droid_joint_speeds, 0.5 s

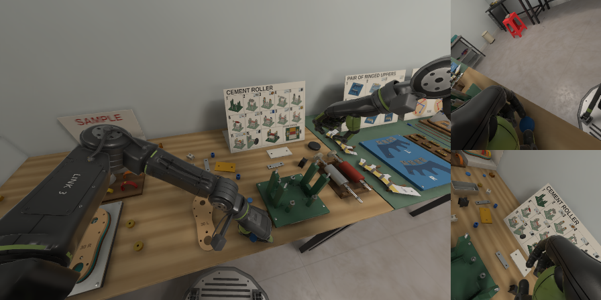R joints 83 71 -58 106 98 -79 -5, 459 -300 252, 0 -1 -100, 76 65 -1, 10, tips 17 29 106, 17 65 108, 7 44 74, -10 40 66, -21 39 60. L joints 87 14 -113 116 76 -33 0, 256 -88 0, 0 0 -100, 27 96 0, 10, tips 18 -28 107, 18 -64 108, 6 -43 68, -10 -40 61, -21 -40 55. Torso joints 369. Base. Head 1 44. Camera 104 -1 541, 72 1 -70, 2 -100 0

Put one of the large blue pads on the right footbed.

[0.01, 0.00, -0.02, 0.01, 0.00, 0.01, 0.01, 0.89, 0.000, 0.000, 0.000, 0.000, 0.000, 0.000, 0.000, 0.000, 0.000, 0.000, 0.000, 0.000, 0.000, 0.000, 0.000, 0.24, 0.32, 0.06, 0.36, 0.20, -0.06, -0.06, 1.00, 0.000, 0.000, 0.000, 0.000, 0.000, 0.000, 0.000, 0.000, -0.007, 0.000, -0.001, -0.008, -0.001, -0.001, -0.005, 0.001, 0.000, 0.000, 0.000, 0.00, 0.00]
